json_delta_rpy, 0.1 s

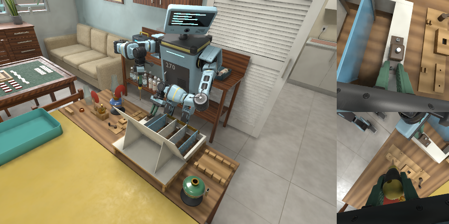R 404 -83 311, 0 -1 -100, 60 80 0, 32. L 419 60 101, 53 0 -85, 1 -100 0, 15. Base. Camera 1250 805 942, -65 -47 -59, -63 78 7

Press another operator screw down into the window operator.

{"right": {"grip": 0.00}, "left": {"grip": 0.11}}
